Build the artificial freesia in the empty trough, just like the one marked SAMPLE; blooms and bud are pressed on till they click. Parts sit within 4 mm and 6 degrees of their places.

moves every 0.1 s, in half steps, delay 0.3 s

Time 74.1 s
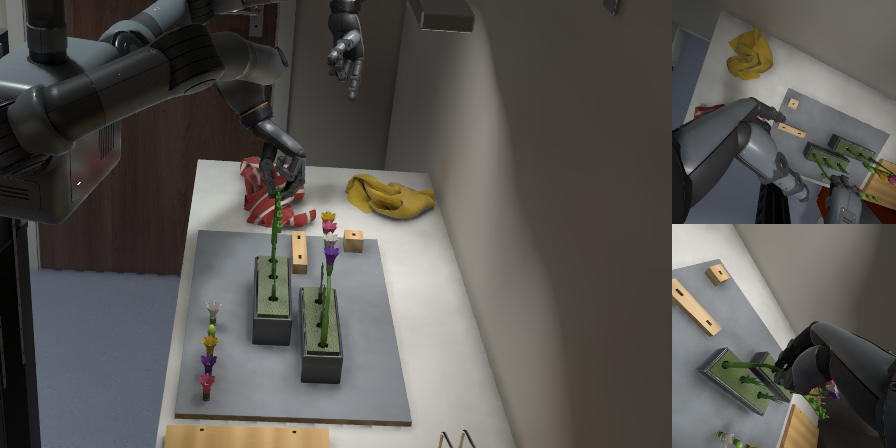C529 R492711669494590458599509505002t517538623i524556624m506556624r486543556e455627608 L518673732475552419465417457070t517512622i529395624m506456575r487459566e436653768

R498510499
R498512499
R498512499
R500510500
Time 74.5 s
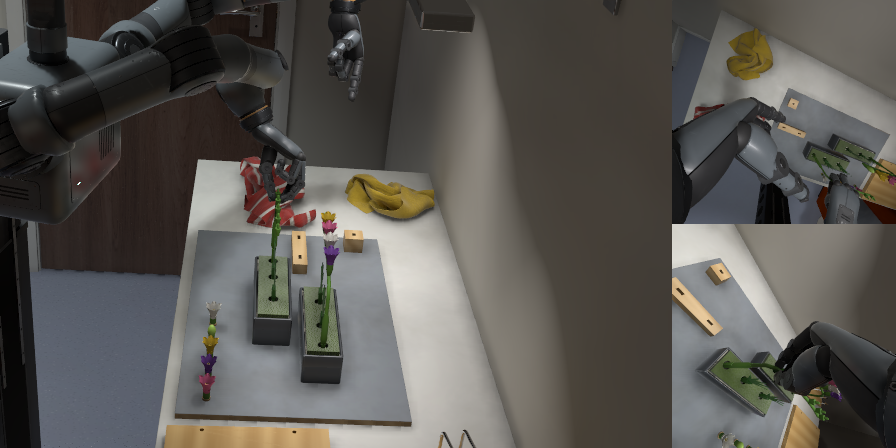C529 R492712669494590458599509505002t517538623i524556624m506555624r486543556e455628608 L518673732475552419465417457070t517512622i529395624m506456575r487459566e436653768

R500510500
R500510500
R501510498
R501512498
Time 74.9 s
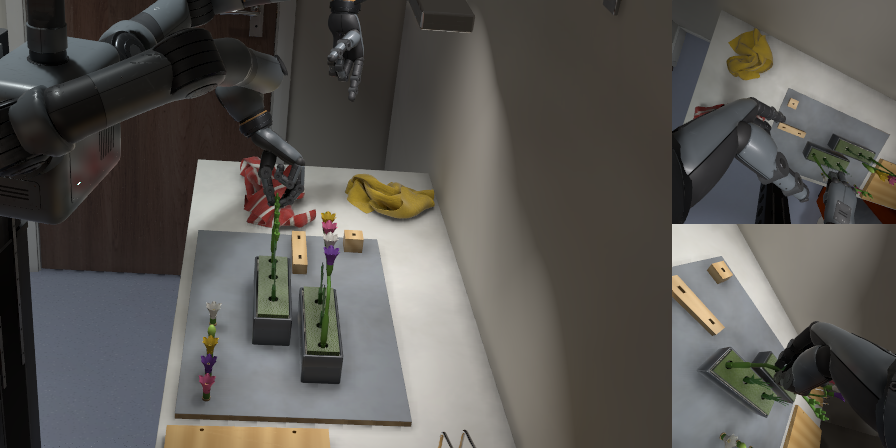C529 R492715669494590458599509505002t517538623i524556624m506555624r486543556e456629609 L518673732475552419465417457070t517512622i529395624m506456575r487459566e436653768

R500510500
hold
hold
hold
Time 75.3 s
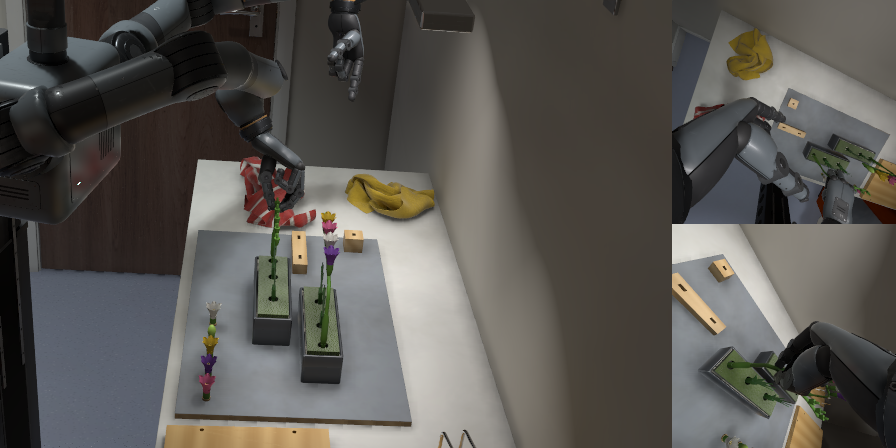C529 R492717669494590458599509505002t517538623i524556624m506555624r486543556e456630609 L518673732475552419465417457070t517512622i529395624m506456575r487459566e436653768

R498500499t501508498i500496499m500496498
R499502497t500501500i500499500m500499500
Rt500499500i500501500m500501500
Rt500499500i500501500m500502500
Rt500499500i500502500m500502500
Rt500498500i500503500m500503500
